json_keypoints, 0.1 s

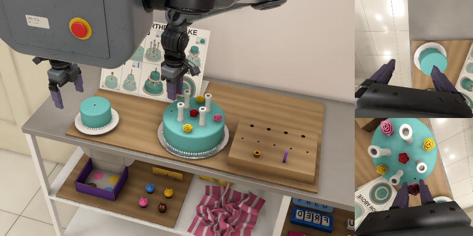R 346 -123 187, 0 -1 -100, -96 29 0, 29. L 228 215 185, -1 -4 -100, 98 -22 0, 94. Base. Camera -750 -444 1054, 73 21 -65, 28 -96 1
{"right": {"points": [346.1, -122.2, 306.9, 369.3, -129.9, 186.8, 322.2, -115.7, 186.9]}, "left": {"points": [229.4, 220.1, 304.8, 284.1, 202.5, 185.1, 172.8, 227.2, 184.8]}, "base": [0.0, 0.0, 0.000]}

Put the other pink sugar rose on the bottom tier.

{"right": {"points": [346.6, -117.1, 280.8, 369.0, -124.2, 160.8, 324.2, -110.7, 160.8]}, "left": {"points": [229.4, 219.9, 305.1, 284.1, 202.1, 185.4, 172.9, 226.9, 185.1]}, "base": [0.1, 0.0, 0.000]}
